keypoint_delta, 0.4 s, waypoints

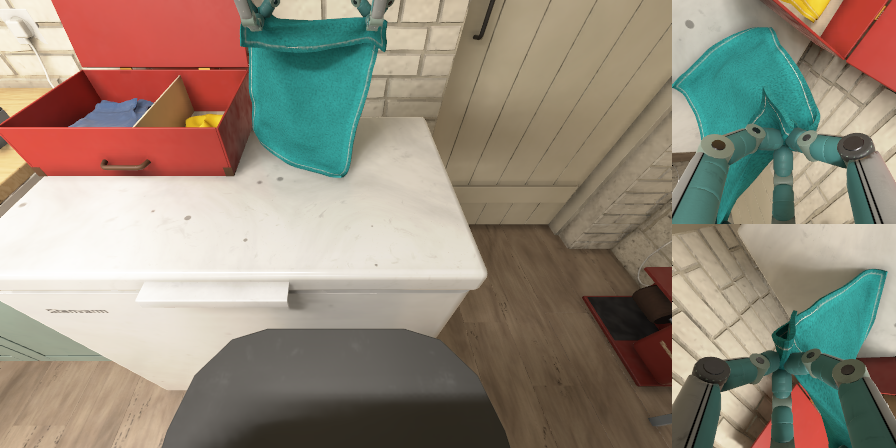R 55 116 541, -5 82 57, -87 24 -42, 4, tips 0 -12 144, 7 5 142, -9 3 143. L -121 116 540, 5 82 57, -87 -24 42, 5, tips 0 10 143, 8 -5 142, -9 -6 143. Base. Head 0 48. Camera 401, 0 75 66, 100 0 0

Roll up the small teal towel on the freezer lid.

R501461521508468536490477531t500520488i477486482m525488481 L500462522494468533505475531t500482489i477513482m524514482
